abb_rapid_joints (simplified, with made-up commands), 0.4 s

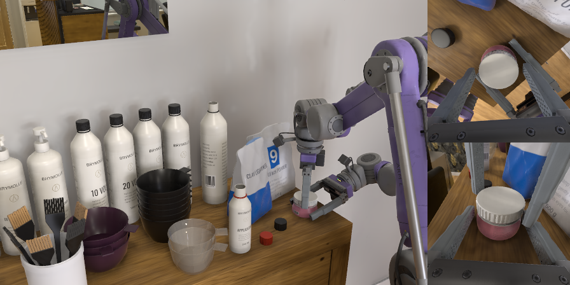R joints 4 41 156 74 86 85, 434 18 15, 10 95 -29, 99 -11 0, 80. L joints -19 18 118 -2 84 -116, 434 15 51, 0 0 -100, 69 -72 0, 80. Torso joints 304. Camera -344 776 649, 79 -48 -38, -52 -85 -2
T_ROB_R: MoveAbsJ [3.9,41.5,155.5,73.8,85.8,84.6], v10, fine, tool0;
T_ROB_R: g_MoveTo 80.0;
T_ROB_L: MoveAbsJ [-19.5,18.3,118.5,-2.2,83.9,-116.5], v10, fine, tool0;
T_ROB_L: g_MoveTo 79.6;
Set_torso [303.8];

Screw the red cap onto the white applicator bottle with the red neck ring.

T_ROB_R: MoveAbsJ [11.5,38.8,153.5,73.8,93.3,82.4], v200, fine, tool0;
T_ROB_L: MoveAbsJ [-17.6,14.6,113.8,0.6,83.3,-88.0], v80, fine, tool0;
